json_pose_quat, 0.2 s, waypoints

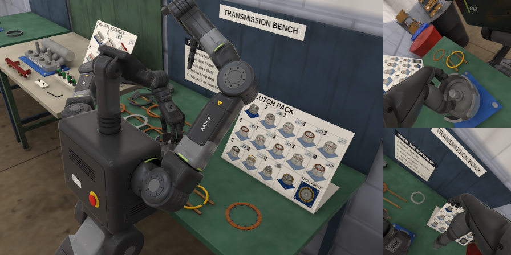R 435 48 1272, -1 0 -100, 100 0 -1, 96, tips 15 -12 123, 21 106 124, 4 106 125, -13 107 122, -28 104 102. L 327 102 977, 0 -1 -100, 13 99 0, 48, tips 14 -15 124, 24 -78 125, 6 -78 126, -10 -41 66, -21 -39 60. Base. Camera -355 -711 1713, 59 60 -55, 72 -69 2
{"right": {"position": [0.435, 0.048, 1.272], "rotation": [0.001, -0.707, -0.707, 0.003], "gripper": 0.096, "thumb": [0.015, -0.012, 0.123], "index": [0.021, 0.106, 0.124], "middle": [0.004, 0.106, 0.125], "ring": [-0.013, 0.107, 0.122], "little": [-0.028, 0.104, 0.102]}, "left": {"position": [0.327, 0.102, 0.977], "rotation": [0.003, 0.066, 0.998, -0.003], "gripper": 0.048, "thumb": [0.014, -0.015, 0.124], "index": [0.024, -0.078, 0.125], "middle": [0.006, -0.078, 0.126], "ring": [-0.010, -0.041, 0.066], "little": [-0.021, -0.039, 0.060]}, "base": [0.000, 0.000, 0.000]}

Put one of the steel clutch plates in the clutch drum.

{"right": {"position": [0.435, 0.049, 1.272], "rotation": [0.001, -0.707, -0.707, 0.001]}, "left": {"position": [0.328, 0.101, 0.985], "rotation": [-0.003, 0.063, 0.998, -0.003], "middle": [0.007, -0.078, 0.125]}, "base": [-0.001, 0.000, 0.000]}
